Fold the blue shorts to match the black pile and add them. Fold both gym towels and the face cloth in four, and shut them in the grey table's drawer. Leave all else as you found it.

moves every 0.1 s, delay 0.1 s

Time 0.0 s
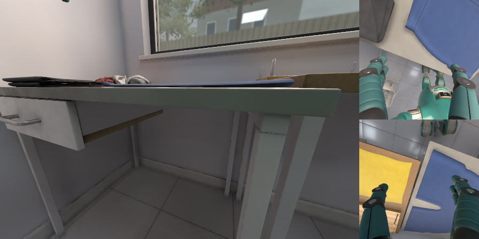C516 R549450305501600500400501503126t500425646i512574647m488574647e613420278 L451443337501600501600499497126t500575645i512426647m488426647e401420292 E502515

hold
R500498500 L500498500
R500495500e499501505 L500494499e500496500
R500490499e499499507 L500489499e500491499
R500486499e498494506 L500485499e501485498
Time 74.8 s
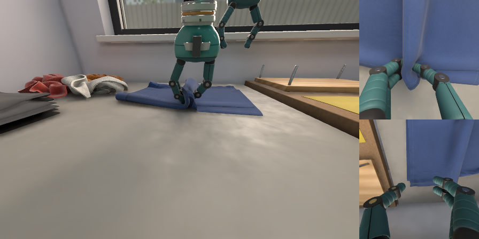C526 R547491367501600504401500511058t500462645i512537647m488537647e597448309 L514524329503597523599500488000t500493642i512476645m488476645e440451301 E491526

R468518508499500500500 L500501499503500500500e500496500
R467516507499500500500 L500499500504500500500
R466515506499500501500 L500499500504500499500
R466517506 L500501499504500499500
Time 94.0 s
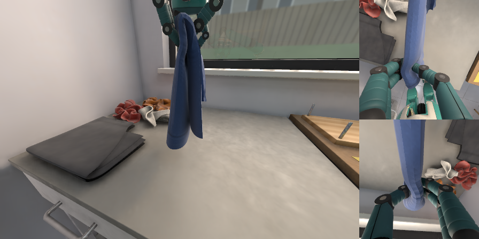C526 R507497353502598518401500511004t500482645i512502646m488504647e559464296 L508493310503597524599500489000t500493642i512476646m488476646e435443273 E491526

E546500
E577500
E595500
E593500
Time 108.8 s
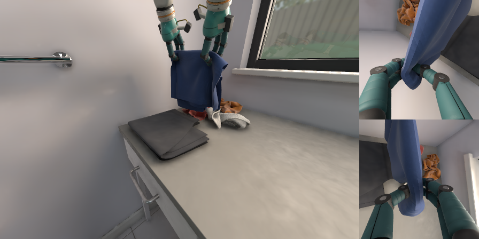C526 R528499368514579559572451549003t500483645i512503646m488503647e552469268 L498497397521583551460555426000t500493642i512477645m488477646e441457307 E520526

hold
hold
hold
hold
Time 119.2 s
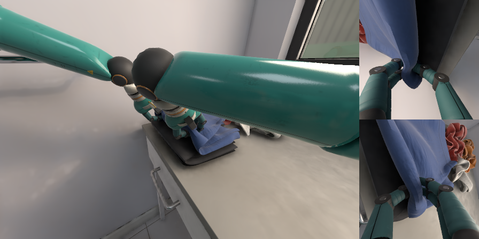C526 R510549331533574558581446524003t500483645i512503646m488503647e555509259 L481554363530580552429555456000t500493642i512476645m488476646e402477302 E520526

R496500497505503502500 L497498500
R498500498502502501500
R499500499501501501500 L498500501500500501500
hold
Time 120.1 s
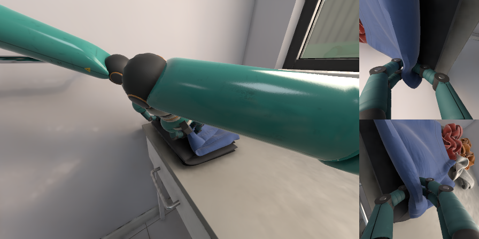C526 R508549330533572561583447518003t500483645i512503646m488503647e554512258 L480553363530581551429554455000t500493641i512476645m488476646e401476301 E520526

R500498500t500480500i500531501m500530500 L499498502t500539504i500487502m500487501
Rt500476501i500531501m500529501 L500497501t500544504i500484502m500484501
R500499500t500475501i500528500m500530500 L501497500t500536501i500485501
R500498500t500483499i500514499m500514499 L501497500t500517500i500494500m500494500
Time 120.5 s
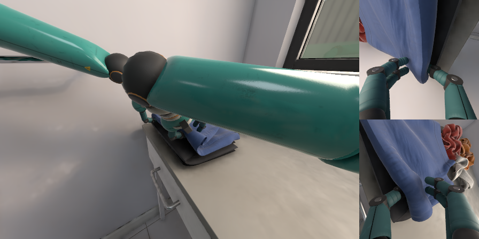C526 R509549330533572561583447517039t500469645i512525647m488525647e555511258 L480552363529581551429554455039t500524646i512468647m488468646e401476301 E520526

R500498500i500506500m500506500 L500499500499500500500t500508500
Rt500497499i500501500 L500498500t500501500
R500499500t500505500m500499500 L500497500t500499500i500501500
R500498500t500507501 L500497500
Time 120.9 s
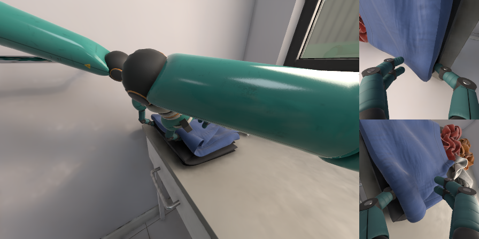C526 R509548330533572561583447517069t500453645i512539647m488539647e555511258 L480551363529581550429554454062t500541645i512461647m488462647e401475301 E520526

R500498500t500507501 L500497500
R500499500 L500498500t500499500
R500499500 L501498500
R500498500 L501498500
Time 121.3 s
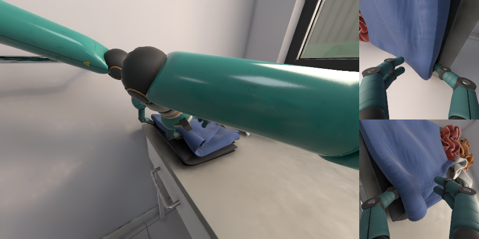C526 R508548330533572561583447517062t500460645i512539647m488538646e555511258 L480550363529581550429554455061t500540645i512462647m488462647e401475301 E520526

L500497500
R500498500 L499497500
R498496498 L498496498
R496493496 L497494496
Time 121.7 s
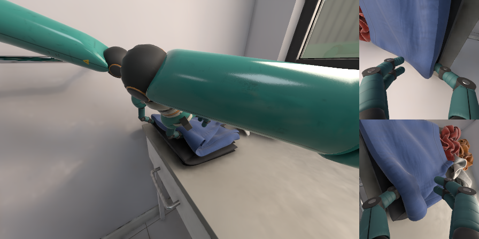C526 R508547330533572561583447517061t500460646i512539647m488538646e555511258 L480549363529581551429554455061t500540645i512462647m488462647e401474301 E520526

R493490493t500501500 L495490494
R491486491 L493486493
R491482489 L492482491
R492479487e498492504 L493480489
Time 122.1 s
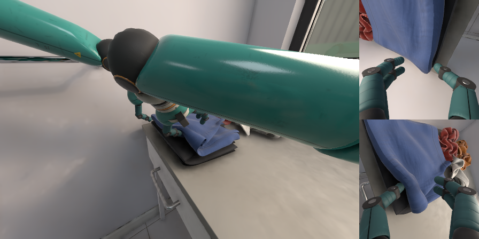C526 R506543327533572561583447517061t500461646i512539647m488538646e553510259 L478545361529581551429554454061t500540645i512462647m488462647e398471300 E520526

R495478485 L496478489
R500477484 L499478489
R506479485498498500500 L504479490499499500500
R511479485497497500500 L508479491498498500500
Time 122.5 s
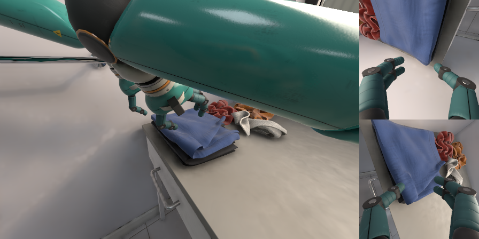C526 R504533321533572561583447518060t500461646i512539647m488538646e554507260 L476536356529581551429554455061t500540645i512462647m488462647e393466297 E520526

R515481485496496500500e520489503 L510482492497497501500
R516483484495495500500e526478506 L512484493496496501500
R518485484494494499500e529475505 L515485494495495501500
R520487484492493500500e529479501 L516487495495494501500
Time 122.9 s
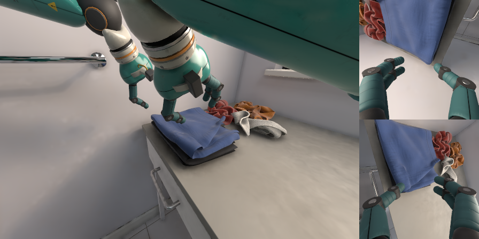C526 R509525314529575559582448526060t500461646i512539647m488538646e562502261 L480528352527583548431551449061t500540645i512462647m488462647e396462298 E520526

R521489486492492500500e531482499 L517489495495494501500
R522490487492492500500e532481497 L517491496495494501500
R524492487492492500500e533480495 L519492497494494501500
R524492488492493500500e532479492 L519492498495494500500
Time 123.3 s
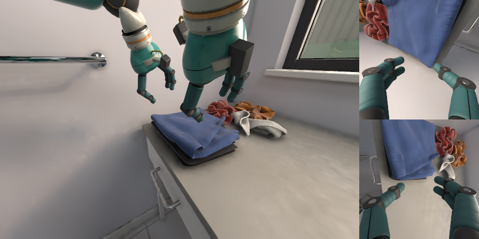C526 R518520307523581554578452540060t500461646i512539647m488538646e575494261 L487523350521587544435546440061t500540645i512462647m488462647e403461302 E520526

R523495490493494500500e530479491 L517495498495495500500
R518495493494494501500e525479491 L515495499496496500500
R514498495495496501500e519484493 L511498500497497501500
R510498496497497500500e513488495 L508499500498498501500
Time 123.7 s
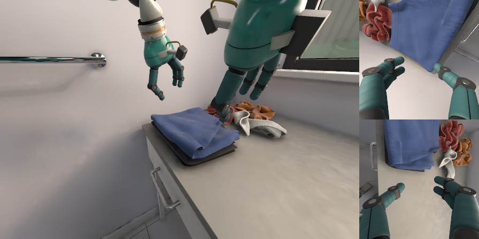C526 R528518303517586547573457553060t500461646i512539647m488538646e588485257 L494521349518590539440541432061t500540645i512462647m488462647e412460305 E520526

R505500498e507494497 L504500500499499500500
hold
hold
hold
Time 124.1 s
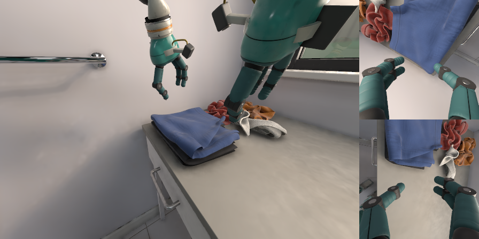C526 R530518302516588546572458556060t500461646i512539647m488538646e592481256 L496520349517591537441540430061t500540645i512462647m488462647e415460306 E520526

R501500500
hold
B500500497
B501501489
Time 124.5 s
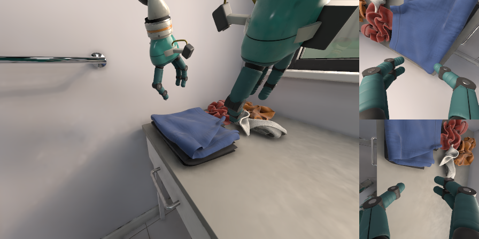C526 R530518302516588545572458556060t500461646i512539647m488538646e592482256 L496520349517591537441540430061t500540645i512462647m488462647e415460306 E520526

B502501476
B503502463
B504502452
B505503442
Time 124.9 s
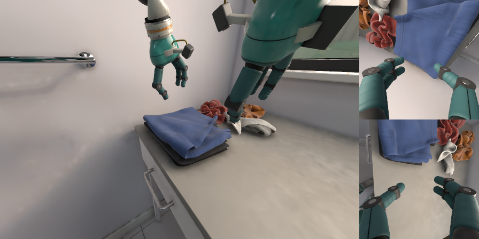C526 R532518301517588545573458554060t500461646i512539647m488538646e593482254 L499520349517591537440540431061t500540645i512462647m488462647e416460308 E520526

B506503434
B506503428
B506503425
R500500500 B506504423
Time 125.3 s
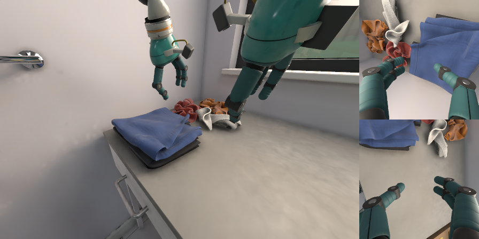C525 R537515305517588545573458554060t500461646i512539647m488538646e598479257 L504518353517591537439539431061t500540645i512462647m488462647e422458312 E520526

B507504423
L500500500 B506503426
B506503431
B505503438
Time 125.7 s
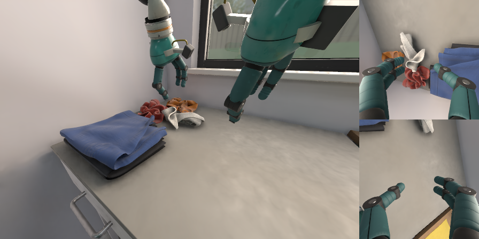C526 R532516300517588545573458554060t500461646i512539647m488538646e592480252 L499519348517591537439539431061t500540645i512462647m488462647e416459308 E520526

B504503447
B503502458
B503501470
B502501482
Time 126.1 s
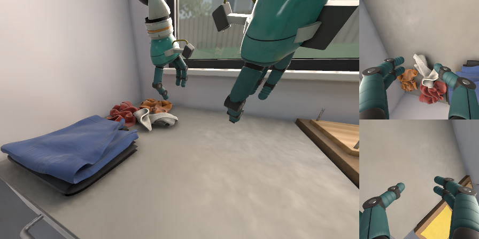C526 R531518299516588545573458555060t500461646i512539647m488538646e591482252 L497520347517591537440539431061t500540645i512462647m488462647e415460305 E520526

hold
hold
hold
hold
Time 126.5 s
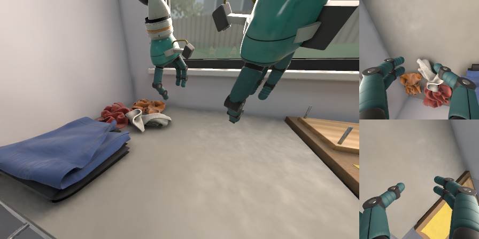C526 R527519298516588545572458556060t500461646i512539647m488538646e589483252 L493522345516591537441539430061t500540645i512462647m488462647e412461302 E520526

hold
E498502
E488512
E477523
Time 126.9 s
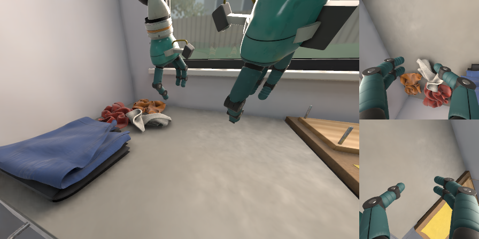C526 R528519298516588545572458556060t500461646i512539647m488538646e589483252 L494522345517591537441539430061t500540645i512462647m488462647e412461302 E520526

E475525
hold
hold
hold
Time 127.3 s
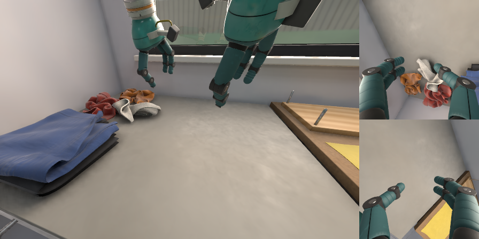C531 R523515303512588547566458562060t500461646i512539647m488538646e588479263 L485517347513591539447540425061t500540645i512462647m488462647e408457297 E515531

hold
hold
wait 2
R502500500500499502500e506497497 L498501500499498500500
R505500499500497503500e513496494 L496503500499495499500
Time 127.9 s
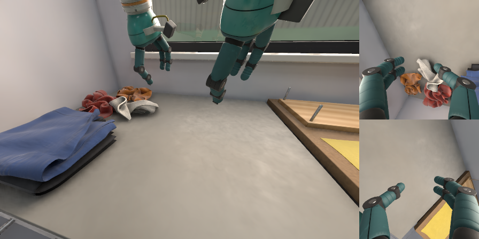C532 R522515302511588547566458563060t500461646i512539647m488538646e588478262 L484517345512591539449539424061t500540645i512462647m488462647e407457294 E514532

R508500498501496505500e520499489 L493505501498493499500
R510501498501495507500 L491507501497491499500
R513501498501493509500 L489507502496488499500
R515502498500492510500 L487510501495486499500
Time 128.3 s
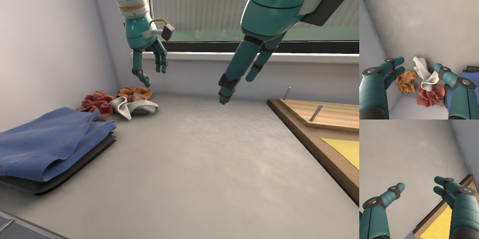C532 R526515301500588548565463567060t500461646i512539647m488538646e596478258 L480519345509592537459537417061t500540645i512462647m488462647e406457293 E514532

R516501497501492511500 L487510502495485498500
R515501497501492511500 L487509502496485498500
R515501498501492511500 L487509502496485498500
R515502498501492511500 L487509501495486498500
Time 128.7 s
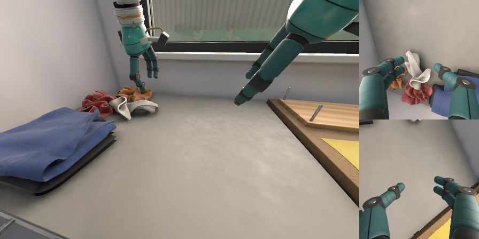C532 R532515300480586548561473574060t500461646i512539647m488538646e609482246 L475524346504595532479532408061t500540645i512462647m488462647e406459293 E514532

R515502498501492510500 L488509501495486499500
R514501498501492510500 L488509502496485499500
R514501498501492511500 L488510502496485498500
R514502498500493511500 L487509502495486498500
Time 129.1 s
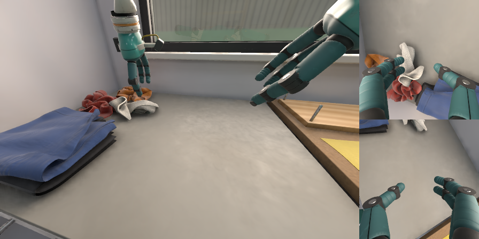C532 R538516299462580546556481581060t500461646i512539647m488538646e619485233 L469528347500597526501526403061t500540645i512462647m488462647e405461293 E514532

R515502498501493510500 L487508502495486498500
R515502498501492510500 L488509502495485499500
R514502498501492511500 L487509502496485499500
R514502498501492511500 L487509501496486498500
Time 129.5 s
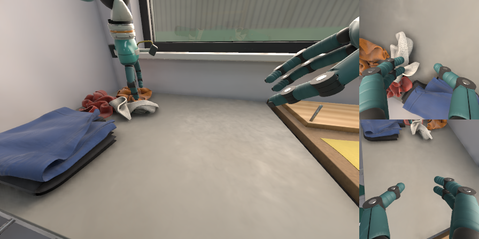C532 R544516298445573541549488587060t500461646i512539647m488538646e625487221 L464532347498598518522518404061t500540645i512462647m488462647e404463293 E514532

R514502498501492510500 L487509502495486498500
R514502498501492510500 L487510502495485498500
R515502499501492511500 L487510502496485499500
R515502498501492511500 L487509502496486499500
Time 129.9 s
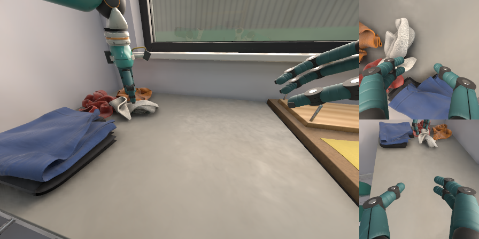C532 R549517297430562534540494592060t500461646i512539647m488538646e627491213 L458536348498599511543511410061t500540645i512462647m488462647e403465293 E514532

R514502498501492510500 L487509501495486498500
R514502498501492510500 L487509502495486498500
R512502498501493509500 L488509502496487499500
R510502499501494508500 L490508501497489499500
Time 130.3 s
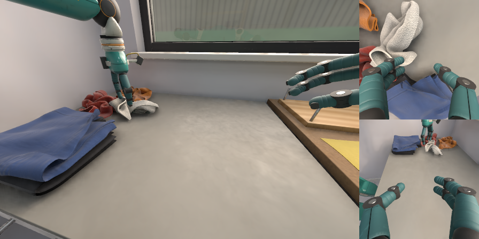C532 R555517296417550527530498595060t500461646i512539647m488538646e626498210 L452540349499600503561503421061t500540645i512462647m488462647e403468292 E514532

R508501499500495506500 L492506501498492499500
R506501499500497504500 L494503501498495499500
L497501500499497500500
R501501500500500501500 L499501500
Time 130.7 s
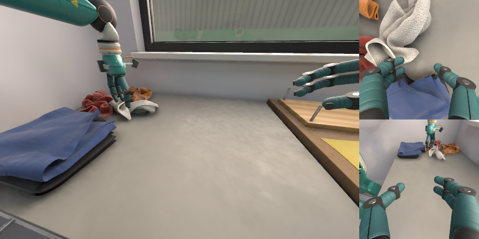C532 R558517295412542522524500597060t500461646i512539647m488538646e624502210 L449542349500600500569500428061t500540645i512462647m488462647e402469292 E514532

hold
hold
L501500501500498500500
L501500501500495500500
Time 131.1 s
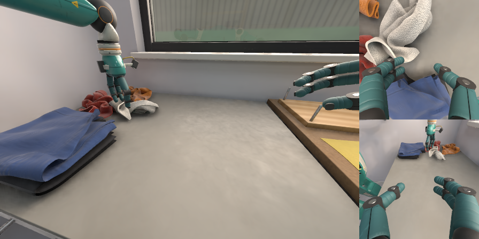C532 R558517295412542522524500597060t500461646i512539647m488538646e624502210 L449542349500600500570500429061t500540645i512462647m488462647e402469292 E514532

L502501502500493500500
L502502503500490500500
L503504504500487500500
L503506504500486500500
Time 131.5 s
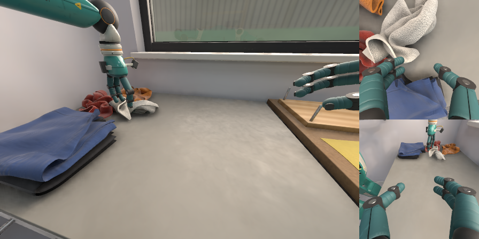C532 R558517295412542522524500597060t500461646i512539647m488538646e624502210 L450543350500600500579500438061t500540645i512462647m488462647e403470293 E514532

L503511504500486500500
L503516503500486500500
L503522501500491500500
L502525501
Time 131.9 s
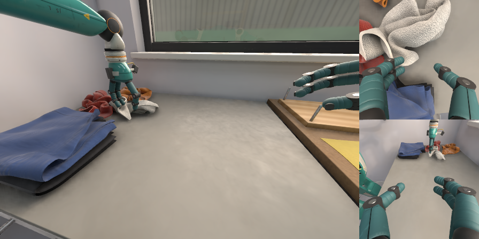C532 R558517295412542522524500597060t500461646i512539647m488538646e624502210 L451548351500600499590500455061t500540645i512462647m488462647e406473294 E514532

L501524500
L500520500
L501515500
L501510500
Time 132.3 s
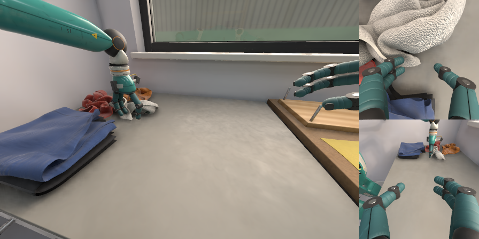C532 R558517295412542522524500597060t500461646i512539647m488538646e624502210 L452558351500600499590500456061t500540645i512462647m488462647e408478294 E514532

L500505500
hold
hold
L500501500
L500502500
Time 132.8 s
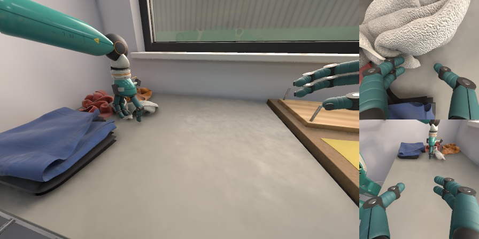C532 R558517295412542522524500597060t500461646i512539647m488538646e624502210 L452559352500600500590500456061t500540645i512462646m488462647e409479294 E514532

hold
L500502500
hold
L500502499
L500502499
hold
Li500500501
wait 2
L499502500t500495500i500505500m500505500
L498502501
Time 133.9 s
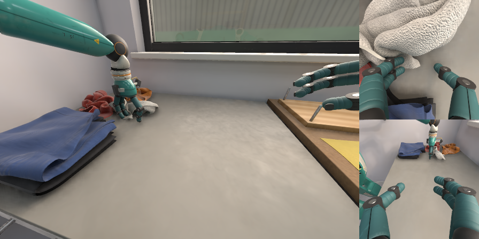C532 R558517295412542522524500597060t500461646i512539647m488538646e624502210 L452560352500600500590500456061t500540645i512462647m488462647e409479294 E514532

L498502501t500495500i500505500m500505500
L498502500t500495500i500505500m500505500
L498502500t500495500m500505500
L498502501t500495500i500505500m500505500
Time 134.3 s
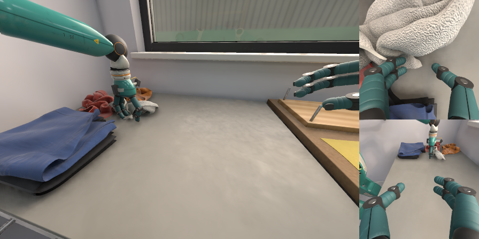C532 R558517295412542522524500597060t500461646i512539647m488538646e624502210 L451560352499600500590501456051t500534646i512466646m488467647e409479294 E514532

L498502501t500495500m500505500
L498502500t500495500i500504501m500505500
L498502500t500495500i500504501m500505500
L498502501t500495500i500504501m500505500
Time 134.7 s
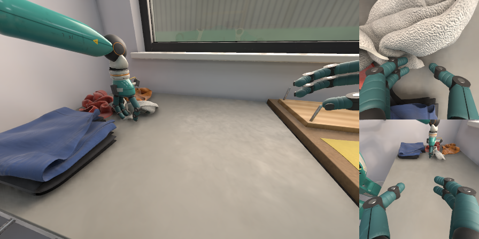C532 R558517295412542522524500597060t500461646i512539647m488538646e624502210 L450560352500600500590501456041t500528646i512470646m488472647e409479294 E514532

R500500500 L498502501t500495500i500504500m500505500
L498502501t500495500i500504500m500505500
L498502501t500495500i500504500m500505500
L498502501t500495500i500504501m500505500
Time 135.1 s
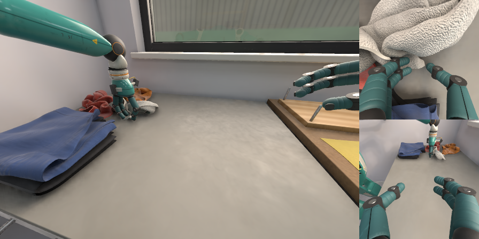C532 R558517295412542522524500597060t500461646i512539647m488538646e624502210 L449560353500600500590501456030t500523646i512473646m488478647e408479294 E514532

L498502500t500495500i500504501m500505500
L498502500t500495500m500505500
L498503501t500495500i500504500m500505500
L498503501t500495500i500504500m500505500
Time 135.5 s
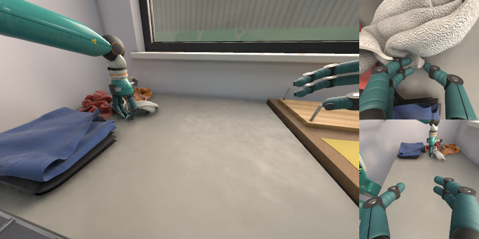C532 R558517295412542522524500597060t500461646i512539647m488538646e624502210 L448560353500600500590500456020t500517646i512478646m488483647e408479294 E514532

L498503500t500495500i500504501m500505500
L498502500t500495500m500506500
L498502501t500495500i500504501m500506500
L498503501t500495500i500504501m500506500
